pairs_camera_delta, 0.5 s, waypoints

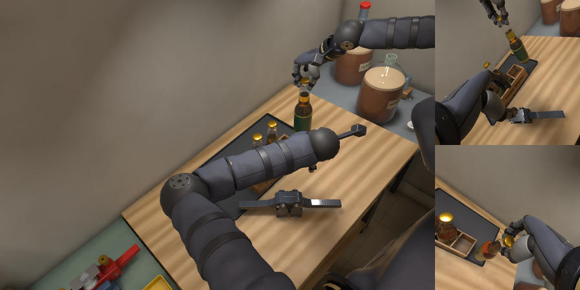R 275 -192 979, 12 66 74, -67 -50 55, 18, tips 15 28 124, 23 62 126, 5 61 125, -9 40 58, -21 40 53. L 250 42 879, 22 62 75, 27 70 -66, 49, tips 15 -15 125, 24 -79 126, 6 -79 125, -10 -40 66, -21 -39 60. Camera 944, -13 -66 -74

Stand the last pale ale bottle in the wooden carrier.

R: position x=-56 y=+24 z=-42 rotation rx=+0.2 ry=-0.6 rz=-0.2 grip=-15 thumb thumb_x=+4 thumb_y=+33 thumb_z=-14 index index_x=-3 index_y=-19 index_z=-7 middle middle_x=+0 middle_y=-16 middle_z=-8 ring ring_x=-1 ring_y=+1 ring_z=-2 little little_x=+0 little_y=+1 little_z=-1 | L: position x=-1 y=+0 z=+0 grip=-1 thumb thumb_x=+0 thumb_y=+0 thumb_z=+0 index index_x=+0 index_y=+0 index_z=+0 ring ring_x=+0 ring_y=+0 ring_z=+0 little little_x=+0 little_y=+0 little_z=+0
